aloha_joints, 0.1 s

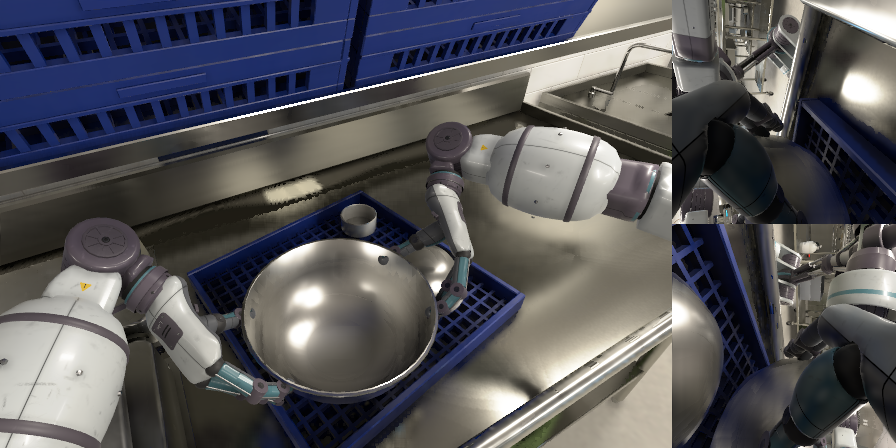R joints 133 -22 -95 51 -22 104 10, 492 444 131, -58 57 -59, -66 -75 -7, 119, tips 23 -12 152, 30 126 155, 6 129 155. L joints -53 57 98 103 -33 112 21, 293 635 133, 54 -51 -66, 72 69 6, 119, tips 21 16 151, 30 -129 154, 4 -129 155. Torso joints 299. Camera 18 406 630, 74 26 -62, 30 -95 -5
[-0.924, 1.000, 1.703, 1.791, -0.569, 1.947, 0.373, 1.00, 0.021, 0.016, 0.151, 0.030, -0.129, 0.154, 0.004, -0.129, 0.155, 2.322, -0.383, -1.651, 0.898, -0.379, 1.811, 0.183, 1.00, 0.023, -0.012, 0.152, 0.030, 0.126, 0.155, 0.006, 0.129, 0.155, 0.299]

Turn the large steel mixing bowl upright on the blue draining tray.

[-0.920, 0.998, 1.681, 1.796, -0.584, 1.946, 0.351, 0.77, 0.007, -0.007, 0.155, 0.030, -0.131, 0.154, 0.002, -0.110, 0.156, 2.311, -0.377, -1.659, 0.913, -0.387, 1.789, 0.182, 0.71, 0.012, 0.008, 0.155, 0.030, 0.130, 0.153, 0.004, 0.099, 0.156, 0.299]
